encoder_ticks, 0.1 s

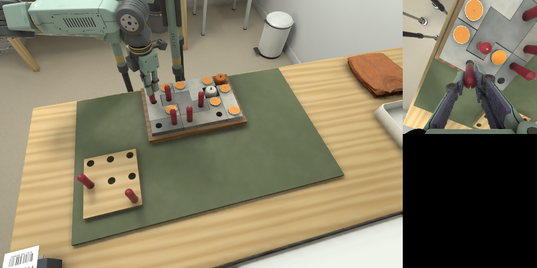R joints 54 112 -58 134 -52 96 -49, 483 104 137, 0 0 -100, 69 72 0, 19. Torso joints 617. Base. Camera 1011 282 701, -53 0 -85, -4 100 3
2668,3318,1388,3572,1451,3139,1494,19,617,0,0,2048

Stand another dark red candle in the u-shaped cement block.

2657,3303,1387,3578,1444,3146,1508,15,617,0,0,2048
